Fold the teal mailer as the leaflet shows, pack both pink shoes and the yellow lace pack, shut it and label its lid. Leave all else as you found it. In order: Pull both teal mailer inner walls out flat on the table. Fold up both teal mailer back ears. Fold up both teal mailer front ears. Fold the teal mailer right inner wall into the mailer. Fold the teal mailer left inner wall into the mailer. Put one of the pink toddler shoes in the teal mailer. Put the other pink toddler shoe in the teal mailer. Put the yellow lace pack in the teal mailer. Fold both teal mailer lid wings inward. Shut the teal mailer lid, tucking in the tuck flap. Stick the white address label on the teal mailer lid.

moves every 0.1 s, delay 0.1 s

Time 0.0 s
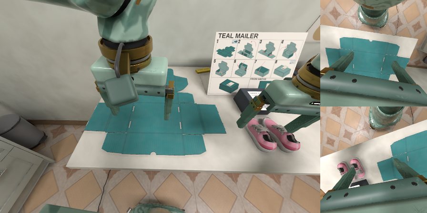C549 R567568289500600499401500512110e628527253 L489557290501600500401500512110e416500296 E507548

hold
R500497499 L500497499e500493496
R500490499e499485495 L500490498e500481490
R500481498501500500500e498474492 L500481498501500500500e500470485
R499475497e497469492 L499475498e499466483
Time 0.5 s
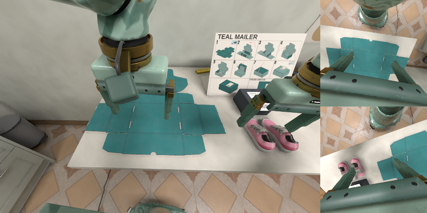C549 R567568290500600499401500512110e628525253 L489556292500600501401500512110e416496294 E507548

R499473498e497469493 L499473498e499467484
R500475500e497471494 L500475499e500471487
R500477501e497474495 L500477500e501474489
R500480500e497477496 L500480500e500477491
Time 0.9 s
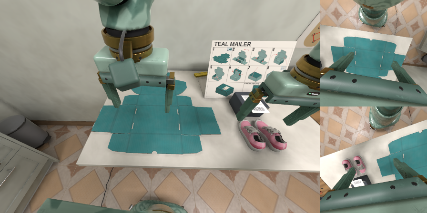C549 R567566294500600500401500512110e627521254 L489555295500600501401500512110e417492292 E507548

R500482499e498478496 L500482500e500478492
R500482500e498478496 L500482500e501478493
R500483501e497477496 L500483501e501478494
R500489500e498480497 L500489501e501482496
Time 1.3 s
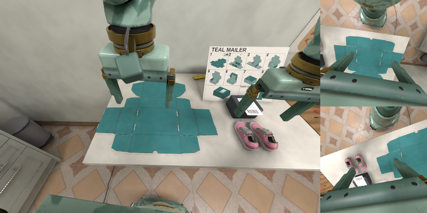C549 R568567298499600500401500512110e627520256 L490556299500600501401500512110e418491292 E507548

R500496500499500500500 L500496501499500500500e501490498
hold
hold
hold
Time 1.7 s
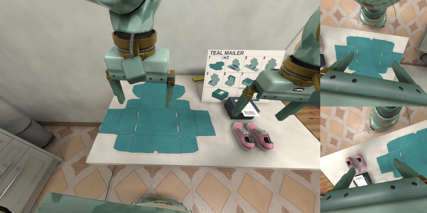C549 R568569299499600499401500512110e626520256 L490557300500600500401500512110e418491293 E507548

hold
B498500501
B488502507
B473505515
